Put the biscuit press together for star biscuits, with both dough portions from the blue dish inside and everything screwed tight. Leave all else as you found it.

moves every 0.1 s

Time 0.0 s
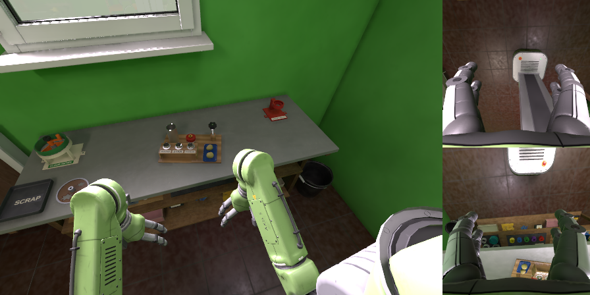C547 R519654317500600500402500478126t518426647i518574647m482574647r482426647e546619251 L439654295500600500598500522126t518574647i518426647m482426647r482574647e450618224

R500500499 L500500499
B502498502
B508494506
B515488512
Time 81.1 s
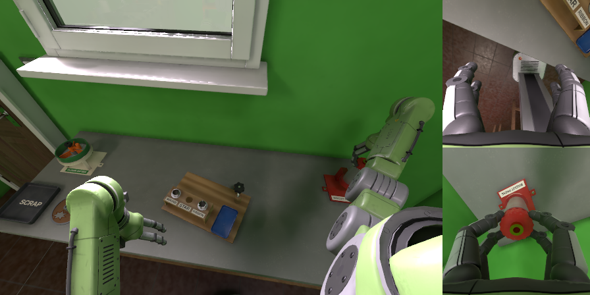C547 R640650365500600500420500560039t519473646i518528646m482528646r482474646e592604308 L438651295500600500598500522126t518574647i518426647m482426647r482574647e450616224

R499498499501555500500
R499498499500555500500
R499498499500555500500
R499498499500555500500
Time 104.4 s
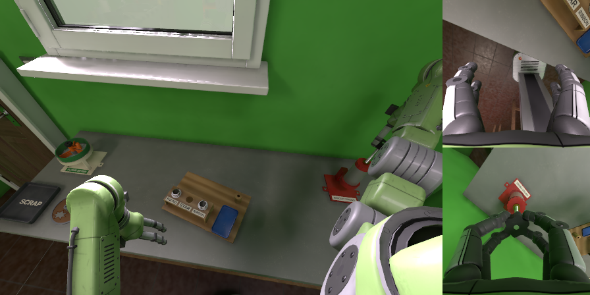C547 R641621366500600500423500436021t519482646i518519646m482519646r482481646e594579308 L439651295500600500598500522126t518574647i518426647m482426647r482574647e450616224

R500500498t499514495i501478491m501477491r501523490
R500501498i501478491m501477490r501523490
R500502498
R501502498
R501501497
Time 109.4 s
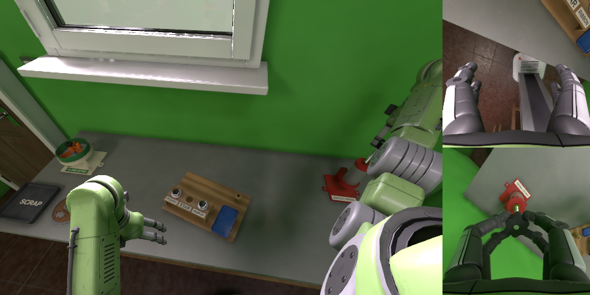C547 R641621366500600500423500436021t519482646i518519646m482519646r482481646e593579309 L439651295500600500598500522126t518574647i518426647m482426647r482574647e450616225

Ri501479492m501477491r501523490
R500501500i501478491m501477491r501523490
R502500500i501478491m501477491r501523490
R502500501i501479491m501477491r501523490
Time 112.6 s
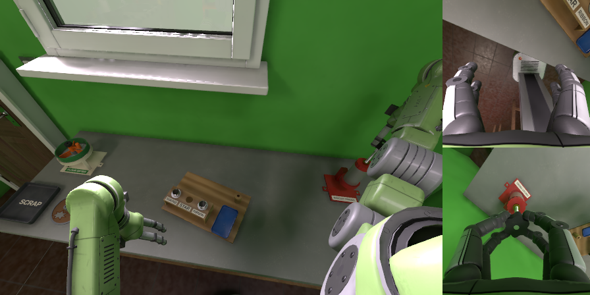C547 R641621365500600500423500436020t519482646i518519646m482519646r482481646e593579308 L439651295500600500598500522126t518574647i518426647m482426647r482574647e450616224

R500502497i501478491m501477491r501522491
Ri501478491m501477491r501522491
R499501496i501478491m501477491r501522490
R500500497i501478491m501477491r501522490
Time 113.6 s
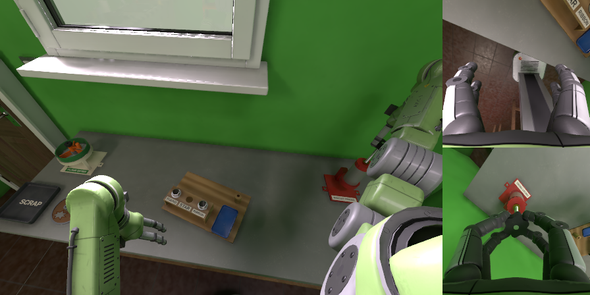C547 R641621366500600500423500436020t519482646i518519646m482519646r482481646e593579308 L439651295500600500598500522126t518574647i518426647m482426647r482574647e450616224

R498500496i501478491m501477491r501523490
R498500495i501479491m501478491r501523490
R498499497i501479491m501478491r501523490
R499499498i501479491m501478491r501523490
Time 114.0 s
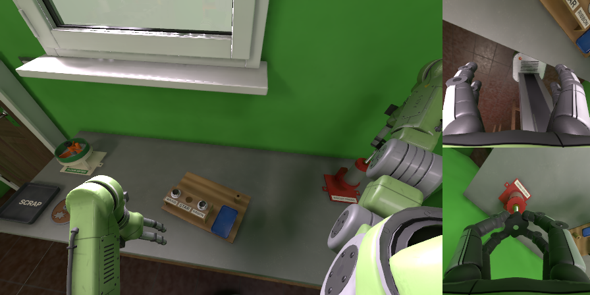C547 R640621365500600500423500436020t519482646i518518645m482519646r482481646e592579307 L438651295500600500598500522126t518574647i518426647m482426647r482574647e450616223

Ri501479491m501478491r501523490
R499500498i501479491m501478491r501523490
R499501499i501479491m501478491r501523490
Ri501479491m501478491r501523490
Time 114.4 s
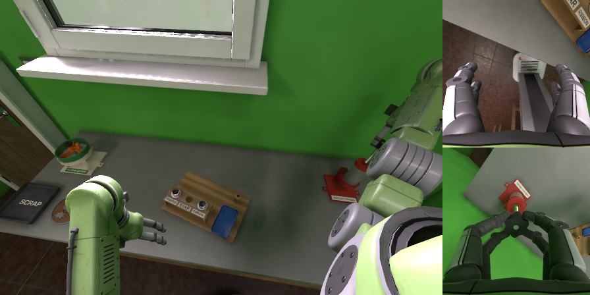C547 R640621366500600500423500436020t519482646i518518645m482519646r482481646e593579308 L438651295500600500598500522126t518574647i518426647m482426647r482574647e450616224

R498502497i501479491m501478491r501523490
R497501497i501479491m501478491r501523490
R497500499t499515493i501479491m501478491r501523490
R498500500i501480491m501478491r501523490
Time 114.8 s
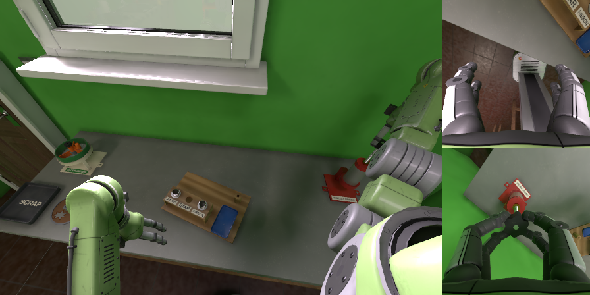C547 R640621365500600500423500436020t519482646i518518645m482519646r482481646e592580308 L438651295500600500598500522126t518574647i518426647m482426647r482574647e450616224

R499501499i501479491m501478491r501523490
Ri501479492m501478491r501523490
Ri501479492m501478491r501523490
R498502499i501479492m501478491r501523490
R497501499i501479492m501478491r501523490
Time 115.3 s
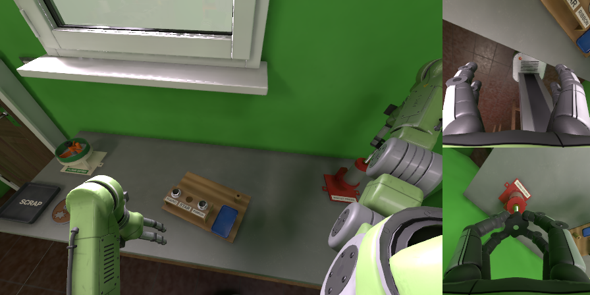C547 R640621366500600500423500436021t519482645i518518645m482519646r482481646e593580308 L438651295500600500598500522126t518574647i518426647m482426647r482574647e450616224

R496500500t499515494i501479491m501478491r501523490
R496500500i501479491m501478491r501523490
R495499500i501479492m501478491r501523490
R496498501i501479492m501478491r501523490
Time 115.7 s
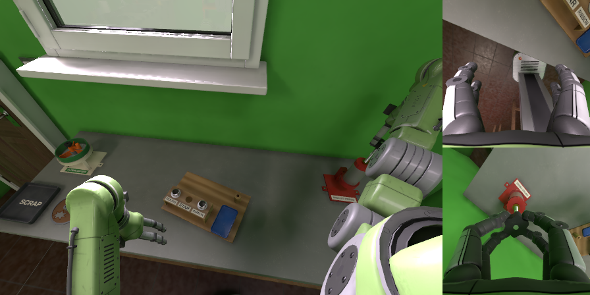C547 R639621366500600500423500436021t519481646i518518645m482518646r482481646e592579308 L438651295500600500598500522126t518574647i518426647m482426647r482574647e449616224

Ri501480492m501479491r501523490
Ri501480492m501478491r501523490
Ri501479491m501478491r501523490
Ri501479491m501479491r501523490
R497499500500503500500i501479491m501479491r501523490
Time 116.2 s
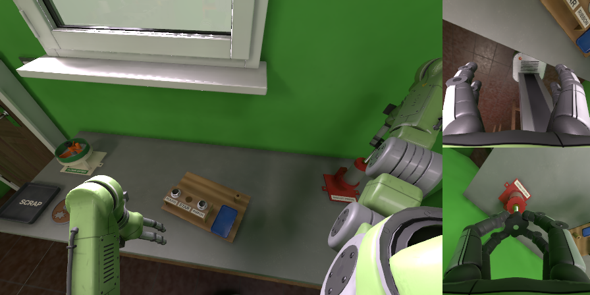C547 R639621366500600500423500436021t519481646i518518646m482519646r482481646e592579309 L438651295500600500598500522126t518574647i518426647m482426647r482574647e449616225

R497499500500521500500i501479492m501478491r501523490
R496499501501540500500i501479492m501478491r501523490
R496499501501551500500i501479491m501478491r501523490e500504501
R497499501501553500500i501480492m501479491r501523490e500499501
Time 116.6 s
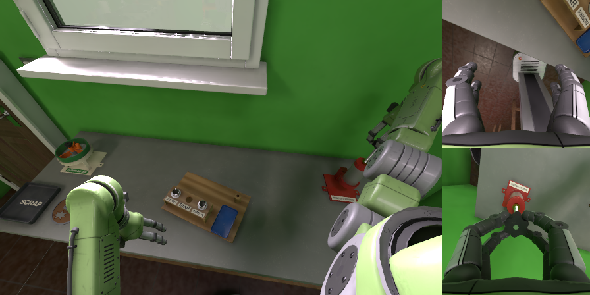C547 R639622366500600500401500487021t519481646i518518646m482518646r482481646e592582309 L438651295500600500598500522126t518574647i518426647m482426647r482574647e449617225

R497499501500554500500i501480492m501479492r501523491e500498501
R497499501500554500500i501479491m501479491r501523490e500500501
R497499501501554500500i501480491m501479491r501523490e500500500
R497499500501554500500i501480491m501479491r501523490e500501500
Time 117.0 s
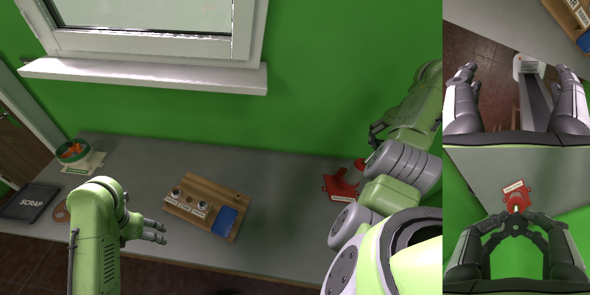C547 R640622366501600500419500558020t519481646i518518645m482518645r482480646e592581309 L438651295500600500598500522126t518574647i518426647m482426647r482574647e450617225

R497499500501553501500i501480492m501479492r501523490e501501501
R497499501501554501500i501480492m501479492r501523490e501500501
R497499500500554500500i501480492m501479492r501523490e500499501
R497499500500553500500i501480492m501479492r501523490e500500501
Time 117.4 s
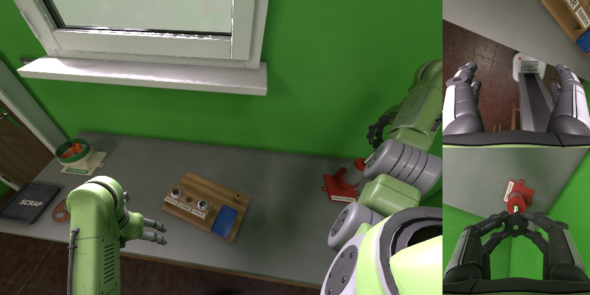C547 R639622366500600500482500598020t519481646i518518645m482518646r482480646e592581309 L438651295500600500598500522126t518574647i518426647m482426647r482574647e449617225

R497499500501553500500i502480492m501479491r501523490e501501501
R497499500501554500500i502480492m502479491r501523490e501500500
R497499500501554500500i502480492m502479491r501523490e500500500
R497499500501554500500i502480492m501479491r501523490e501500501
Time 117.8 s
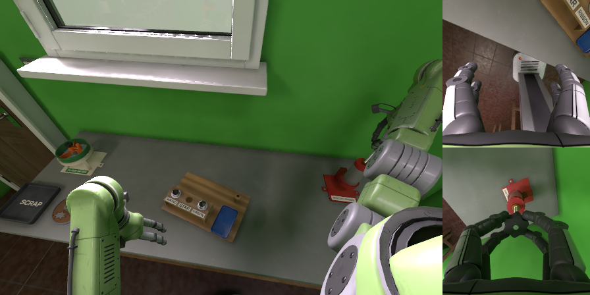C547 R640622366501600500554500584020t519481646i518518645m482519646r482480646e592581309 L438651295500600500598500522126t518574647i518426647m482426647r482574647e449617224

R497499500501553501500i502480492m501478491r501523490e501501501
R497499500501553501500t499512496i501485494m501483494r501518493
R497499500500554500500t500504498i500494498m500494498r500506498
R497499500500551500500t500499500i500501500m500501500r500499500
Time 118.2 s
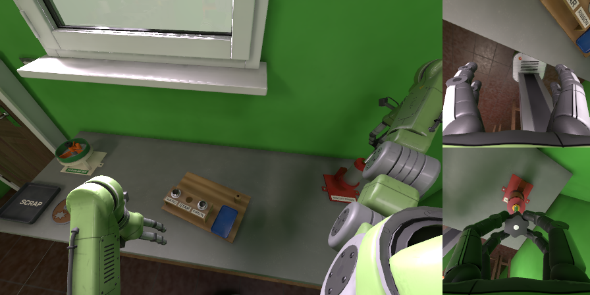C547 R640622366500600500597500524022t519481646i518519646m482520646r482480646e593583310 L438651295500600500598500522126t518574647i518426647m482426647r482574647e449617225

R497499500500533500500t500498500r500498500
Rt500498500i500501500m500501500r500498500
Rt500497500i500501500m500501500r500498500
R498499499501496500500t500495500i500506500m500504500r500494500
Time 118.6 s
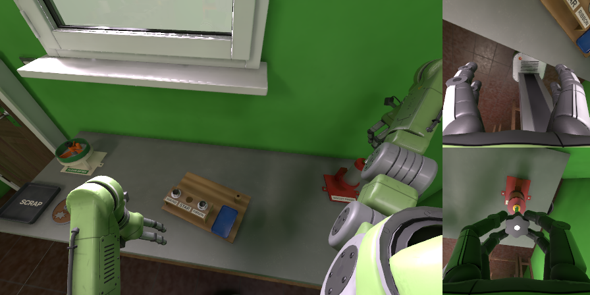C547 R640622366500600500600500505027t519478646i518521646m482523646r482478646e593585310 L438651295500600500598500522126t518574647i518426647m482426647r482574647e450617224

R498499499501478500500t500495500i500507500m500505500r500493500
R499499499500458500500t500496501i500508501m500505500r500495501
R499499499500448500500t500497501i500504501m500504500
R499499499500445500500i500501501m500502500
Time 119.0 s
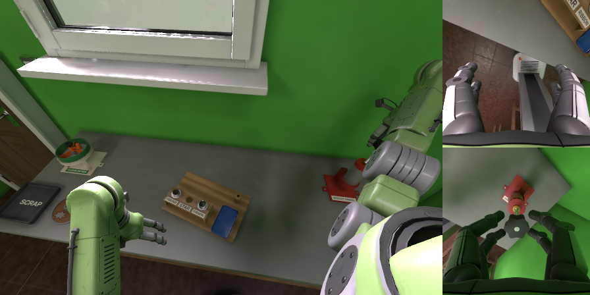C547 R639622366500600500580500560040t519473647i518529647m482529646r482472647e593583309 L438651295500600500598500522126t518574647i518426647m482426647r482574647e450617224

R499499498500445500500i500499500m500499500
R499498498500446500500
R499498498500446500500
R499498499500446500500
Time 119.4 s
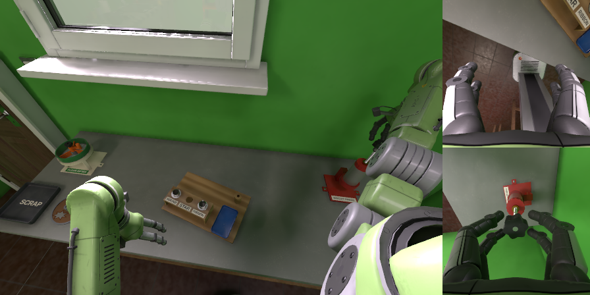C547 R639622366500600500515500599040t519472647i518528647m482528646r482472647e592579308 L438651295500600500598500522126t518574647i518426647m482426647r482574647e450617224

R499498499500445500500e500497500
R499499499500445500500e500502501
R499500498500445500500
R499499498500446500500e500499500
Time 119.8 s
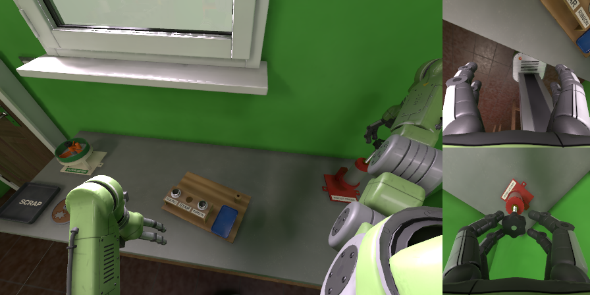C547 R639622366500600500441500581040t519472647i518528647m482528646r482472647e592577308 L438651295500600500598500522126t518574647i518426647m482426647r482574647e450616224

R499498498500446499500e500500501
R499499498500445499500e500501501
R499498498500445500500e500499501
R498499498500446500500e501500501
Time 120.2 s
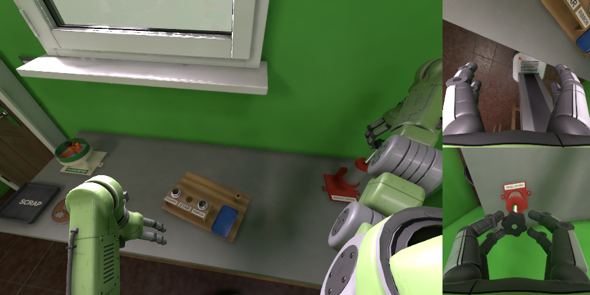C547 R640621366500600500401500516040t519472647i518528647m482528646r482472647e592577308 L438651295500600500598500522126t518574647i518426647m482426647r482574647e450616224

R499499499500446500500e500500501
R499500499500445500500e500500501
R499499499500445500500e500500501
R499498498500445500500e500502501
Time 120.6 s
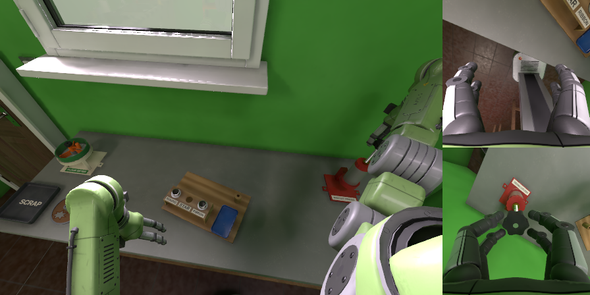C547 R639622366500600500419500442040t519472647i518528647m482528646r482472647e592577308 L438651295500600500598500522126t518574647i518426647m482426647r482574647e450616224

R499498498500445499500e500501501
R499498498500446499500e500500500
R498499499500446500500e500500500
R498500498500445500500e501501501
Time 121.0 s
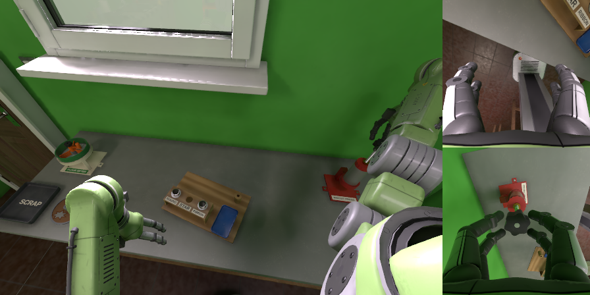C547 R639622366500600500483500402040t519472647i518528647m482528646r482472647e592577308 L438651295500600500598500522126t518574647i518426647m482426647r482574647e450616224

R499499499500445500500e501501500
R500498498500445500500e501500500
R499498499500445500500e501499500
R499499498500445500500t500503500i500497500m500498500r500503500
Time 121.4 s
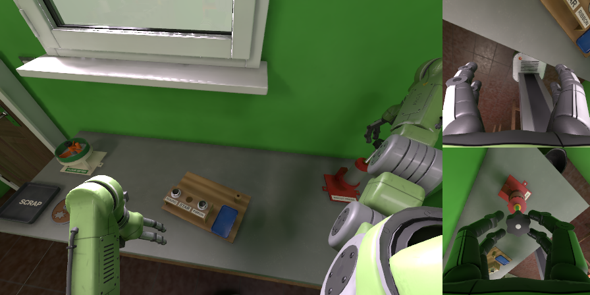C547 R639621366500600500557500418040t519472647i518528647m482528646r482472647e592577308 L438651295500600500598500522126t518574647i518426647m482426647r482574647e450616224

R499499498500446500500t500505500i500495500m500495500r500506500e500499500
R499499498500449500500t500505500i500499500
R499499499501467500500t500505500m500495500r500506500
R499498499501486500500t500505500m500501500r500506500
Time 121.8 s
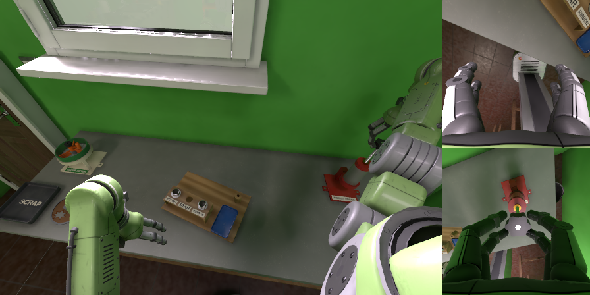C547 R639621366500600500593500463032t519479647i518526647m482525647r482478647e592576308 L438650295500600500598500522126t518574647i518426647m482426647r482574647e450616224

Rt500505500r500506500
Rt500505500r500506500
R499499499500505500500t499500500r500506500
R499499499500523500500t500503499i500495499m500495499r500505498
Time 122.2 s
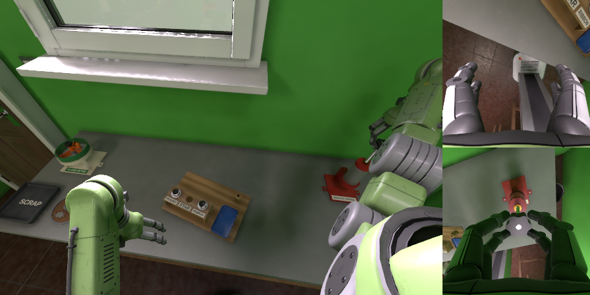C547 R639621366500600500591500459029t518482647i518527647m482527647r482484647e592576308 L439651295500600500598500522126t518574647i518426647m482426647r482574647e450616224

R500500499500544500500t500509496i500485495m500484495r500513494
R500500498500556500500t500516494i500476492m500476492r500521490
R500499498500558500500t500516493i500475491m500475491r500523489
R500499498500558500500i500477492m500478492r500523489
